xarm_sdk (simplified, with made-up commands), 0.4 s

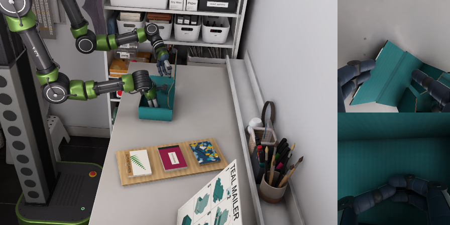R 556 -31 2, 31 11 -94, 6 -99 -10, 0, tips 0 -6 127, 12 2 129, -12 2 126. L 594 194 53, 26 -24 -93, 39 -86 33, 62, tips 0 38 136, 12 -37 137, -12 -46 140. Base. Camera 608 -1318 923, 0 81 -59, 100 3 5
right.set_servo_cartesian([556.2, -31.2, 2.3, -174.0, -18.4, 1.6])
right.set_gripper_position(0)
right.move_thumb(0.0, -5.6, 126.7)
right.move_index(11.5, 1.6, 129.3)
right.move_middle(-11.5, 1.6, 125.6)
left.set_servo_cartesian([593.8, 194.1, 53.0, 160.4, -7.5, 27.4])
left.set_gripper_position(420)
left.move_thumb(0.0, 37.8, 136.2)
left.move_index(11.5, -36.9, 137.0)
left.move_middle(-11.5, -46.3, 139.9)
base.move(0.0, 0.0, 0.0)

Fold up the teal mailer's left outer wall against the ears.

right.set_servo_cartesian([555.3, -30.6, -8.5, -173.3, -18.4, 1.4])
right.set_gripper_position(1)
right.move_thumb(0.0, 7.1, 118.9)
right.move_index(11.5, -7.7, 122.8)
right.move_middle(-11.5, -6.2, 123.6)
left.set_servo_cartesian([583.6, 179.5, 52.0, 154.7, -8.0, 17.5])
left.set_gripper_position(212)
left.move_thumb(0.0, 24.0, 129.8)
left.move_index(11.5, -22.5, 130.5)
left.move_middle(-11.5, -39.3, 139.9)
base.move(0.1, 0.0, 0.0)
